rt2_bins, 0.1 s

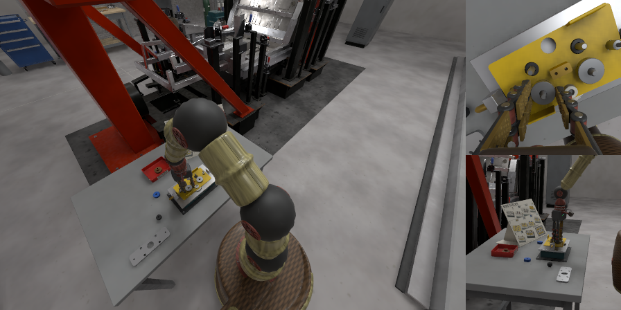R 529 39 105, 0 0 -100, -34 -94 0, 37. Base. Camera 34 141 924, 47 -42 -77, -66 -75 0

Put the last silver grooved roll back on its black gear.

0 128 128 128 128 128 128 153 128 128 128
